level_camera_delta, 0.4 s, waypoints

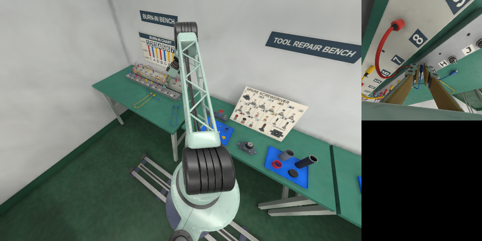R -172 783 1126, -48 88 -2, 5 0 -100, 13. Base. Camera 1648, 0 78 63, 100 0 0

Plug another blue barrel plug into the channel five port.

R501493499500500500513 B500500500
